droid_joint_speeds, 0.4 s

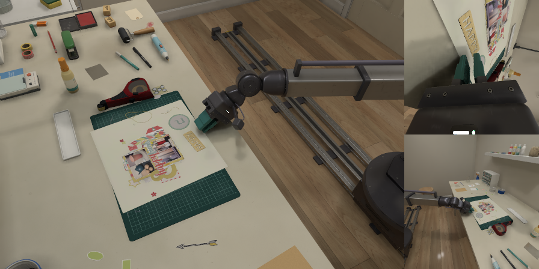R joints 23 190 190 27 -43 55, 910 -310 25, 79 0 -61, 61 0 79, 12. Torso joints 417. Base. Camera 1183 285 749, -27 -59 -76, -91 41 0

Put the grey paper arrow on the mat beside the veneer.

[-0.27, -0.007, -0.007, -0.22, 0.34, 0.37, 1.00, 0.003, 0.000, 0.000, 0.000]
